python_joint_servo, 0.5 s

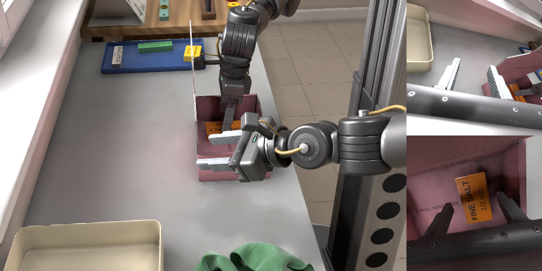R joints 0 12 -54 107 -22 -92 80, 274 -50 55, 16 0 -99, -6 -100 -1, 79. L joints -36 38 -4 121 -15 -4 40, 346 267 193, 76 -53 -38, -47 -85 25, 50. Torso joints 926. Base. Camera 429 1035 775, -8 -81 -58, -99 11 -3
right.servo_j([-0.008, 0.208, -0.934, 1.872, -0.383, -1.609, 1.392])
right.gripper.move(0.079)
left.servo_j([-0.631, 0.669, -0.078, 2.117, -0.269, -0.074, 0.706])
left.gripper.move(0.050)
torso.move(0.926)
base.move(0.000, 0.000, 0.000)

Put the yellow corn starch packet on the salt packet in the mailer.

right.servo_j([-0.244, 0.256, -0.615, 2.181, -0.313, -1.721, 1.038])
right.gripper.move(0.083)
